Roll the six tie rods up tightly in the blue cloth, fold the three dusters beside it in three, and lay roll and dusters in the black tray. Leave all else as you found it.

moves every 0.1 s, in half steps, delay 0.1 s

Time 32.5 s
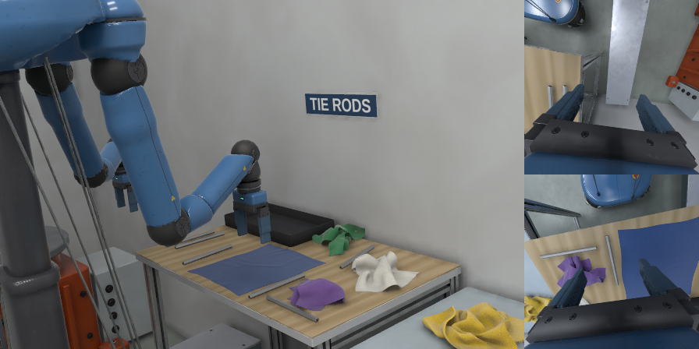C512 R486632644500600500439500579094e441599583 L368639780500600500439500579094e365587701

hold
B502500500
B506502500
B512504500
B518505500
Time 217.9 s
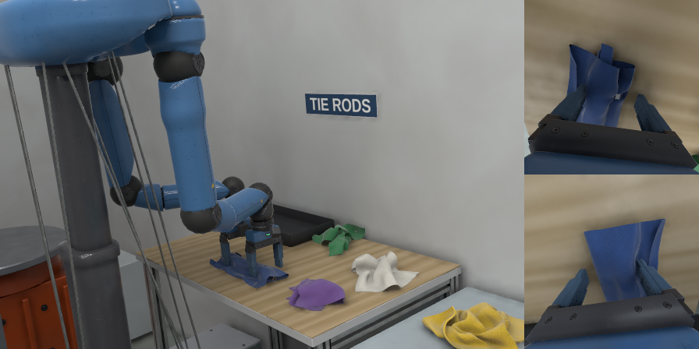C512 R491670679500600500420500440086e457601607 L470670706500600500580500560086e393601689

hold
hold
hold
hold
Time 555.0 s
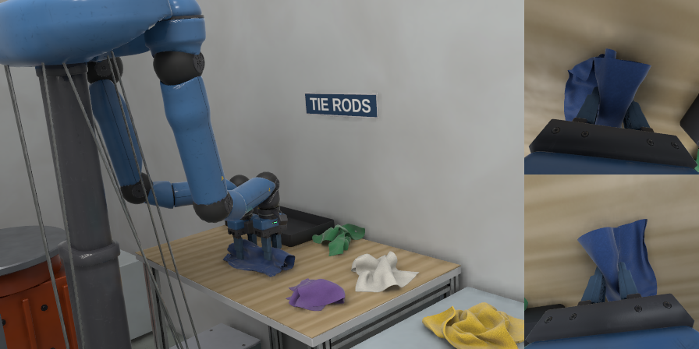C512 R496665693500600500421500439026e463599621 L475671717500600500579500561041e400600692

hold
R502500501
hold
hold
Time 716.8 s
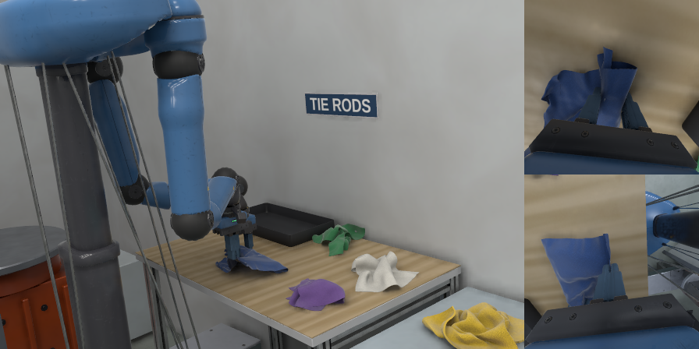C512 R468655672500600500421500439002e453601593 L472671717500600500579500561038e398601691

hold
hold
hold
hold
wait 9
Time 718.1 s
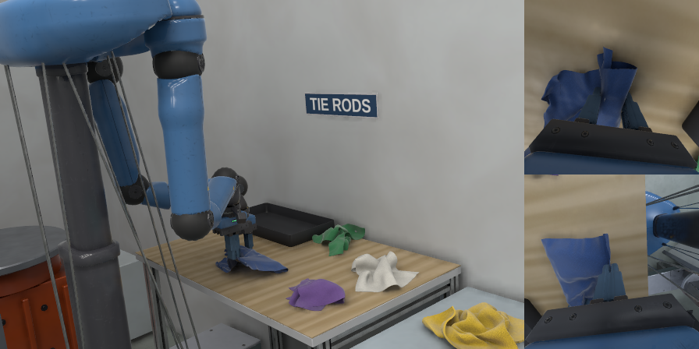C512 R468655672500600500421500439002e453601593 L472671717500600500579500561038e398601691

hold
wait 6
R498508499
R495516496
R495518496
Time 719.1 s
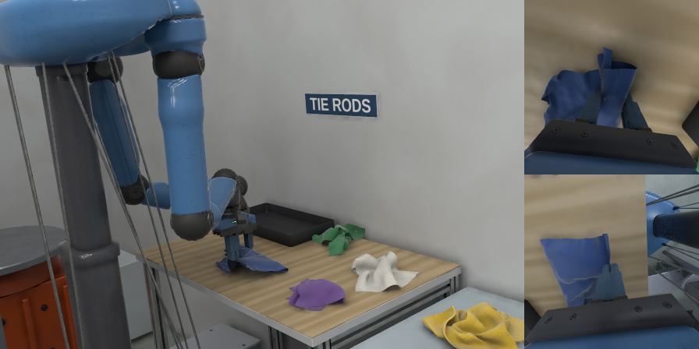C512 R468656671500600500421500439002e453601593 L472671717500600500579500561038e398601691

R495518496
R495518496
R495516496
R496518498
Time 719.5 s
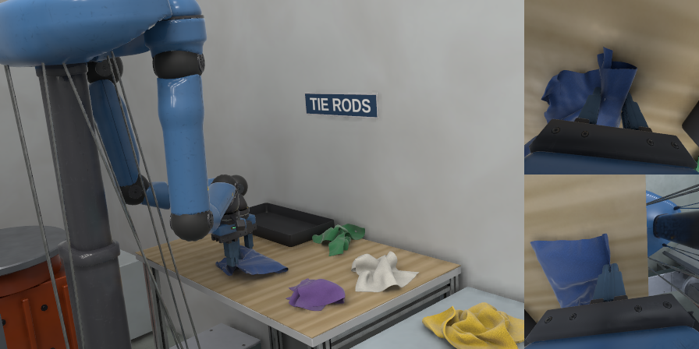C512 R467660670500600500421500439002e453600592 L472671717500600500579500561038e398601691

R498518499
R498518499
R498518499
R500518500
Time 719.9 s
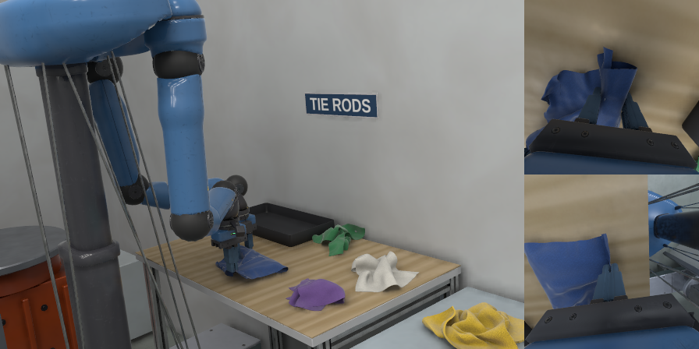C512 R467665670500600500421500439002e453600591 L472671717500600500579500561038e398601691

R502518501
R502516501
R502516501
R501516503
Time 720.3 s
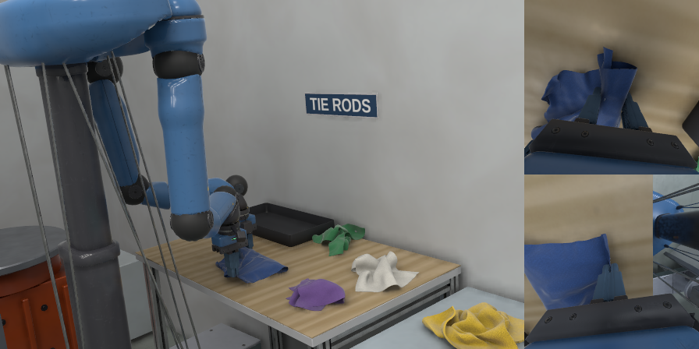C512 R467668670500600500421500439002e453600592 L472671717500600500579500561038e398601691

R501514503500500500522
R502508501
hold
R500500500
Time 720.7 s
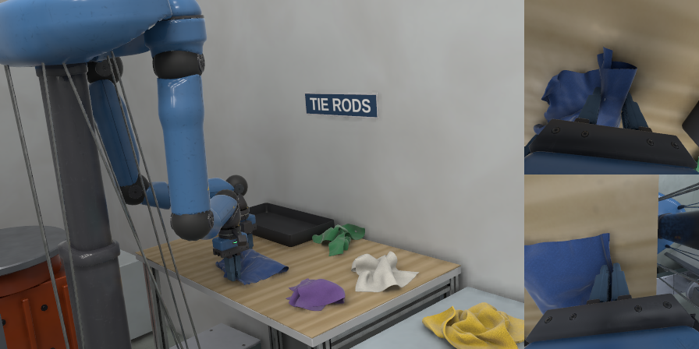C512 R467671671500600500421500439016e453600593 L472671717500600500579500561038e398601691

hold
hold
R500498500
R500486500
R500474500500500500505
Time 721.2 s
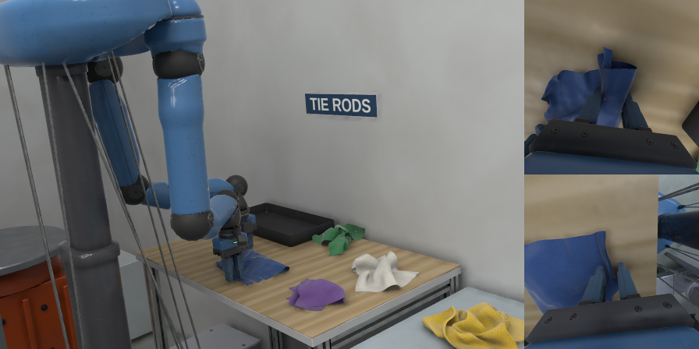C512 R467670671500600500421500439024e453600593 L472671717500600500579500561038e398601691

R502470501
R505470504500500500513
R514470513
R523470521500500500515
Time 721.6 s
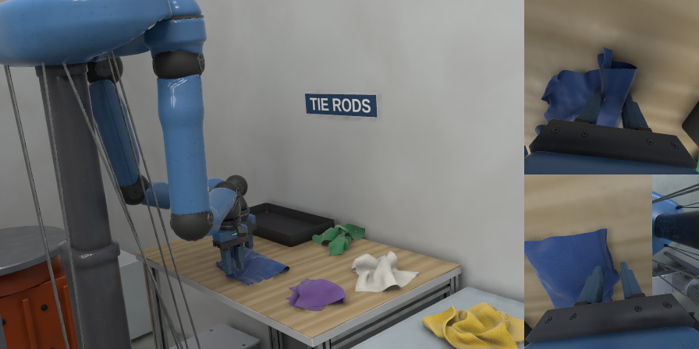C512 R468664671500600500421500439037e453600592 L472671717500600500579500561038e398601691

R532472527
R536476531498500499505
R539482535
R541490536500500500504
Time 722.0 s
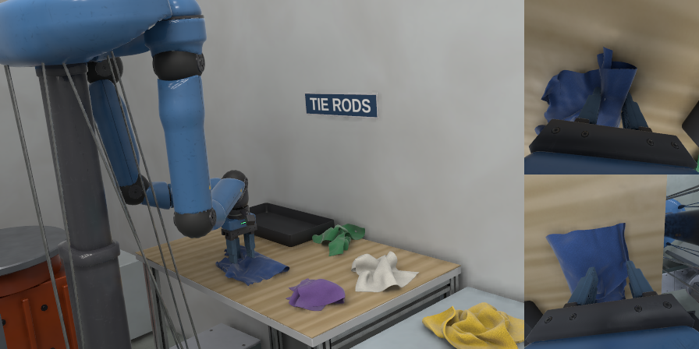C512 R475658678500600500421500439052e454601599 L472671717500600500579500561038e398601691

R544496535
R544500535500500500503
R544502535
R542504534
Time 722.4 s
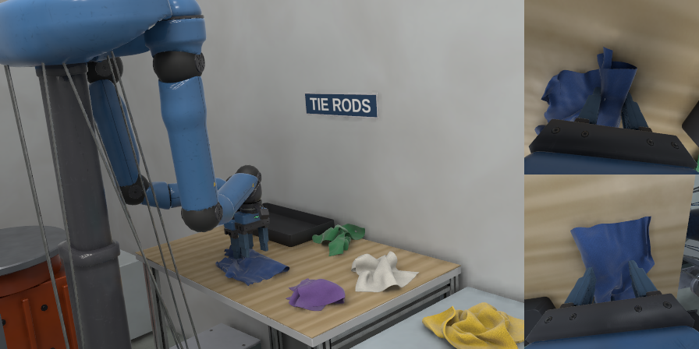C512 R485657686499600500421499439059e457601609 L472671717500600500579500561038e398601691

R534508528
R526512520
R515516511
R505518504501500498503
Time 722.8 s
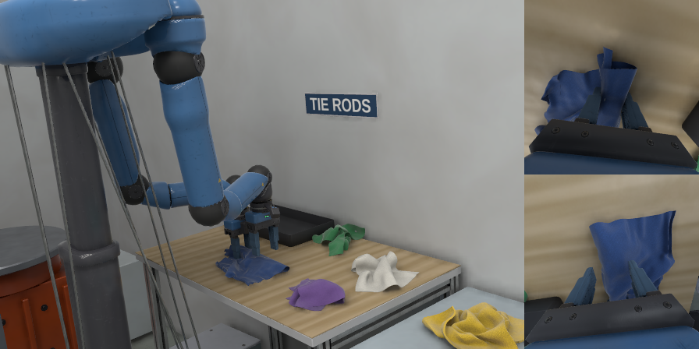C512 R491659691499600500421499439059e461600617 L472671717500600500579500561038e398601691

R500512500
R498504499500500500500
R500500500
hold
